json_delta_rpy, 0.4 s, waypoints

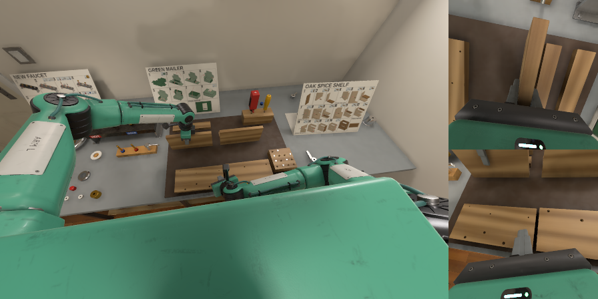R 383 -29 73, 64 17 -75, 25 -97 0, 0. L 631 123 75, 1 15 -99, 100 -3 0, 18. Base. Head -9 58. Camera 124 -10 762, 52 -8 -85, -15 -99 0

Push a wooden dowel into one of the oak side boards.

{"right": {"position": {"x": -0.1, "y": 0.5, "z": -15.6}, "rotation": {"roll": 0.0, "pitch": 0.0, "yaw": 0.1}}, "left": {"position": {"x": 0.1, "y": -0.2, "z": 0.0}, "rotation": {"roll": -0.1, "pitch": -0.1, "yaw": 0.1}, "grip": 0.00}}
